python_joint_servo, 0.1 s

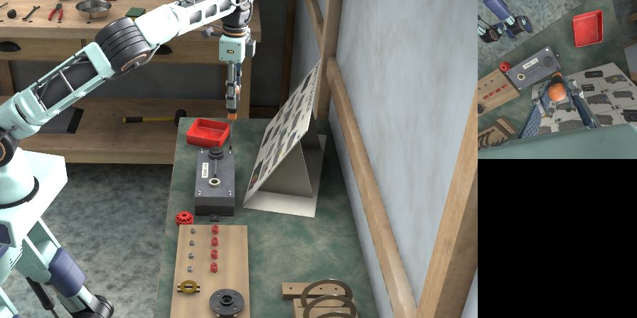R joints -16 52 61 58 -44 90 -116, 482 409 242, 0 -1 -100, 1 100 -1, 32. Torso joints 367. Base. Camera 799 -1053 1051, -16 81 -56, 98 22 3
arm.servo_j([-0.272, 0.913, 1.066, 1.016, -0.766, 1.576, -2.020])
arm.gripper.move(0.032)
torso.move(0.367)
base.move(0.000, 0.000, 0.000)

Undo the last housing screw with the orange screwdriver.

arm.servo_j([-0.284, 0.892, 1.030, 1.013, -0.733, 1.570, -1.842])
arm.gripper.move(0.000)
